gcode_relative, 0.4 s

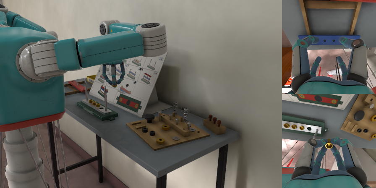R 368 -129 169, 1 -6 -100, -58 -82 4, 14, tips 0 -14 123, 14 0 123, 0 14 123, -14 0 123. L 312 389 87, 0 0 -100, 66 -75 0, 70, tips 0 42 123, 42 0 123, 0 -42 123, -41 0 123. Base. Camera -266 -1102 506, 59 74 -32, 78 -62 -1

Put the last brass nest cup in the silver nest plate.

T1 G91 G1 X-14.0 Y73.3 Z1.3 A-0.3 B0.1 C-8.9 S0.0
T2 G91 G1 X0.0 Y0.0 Z0.0 A0.0 B0.0 C0.0 S70.7
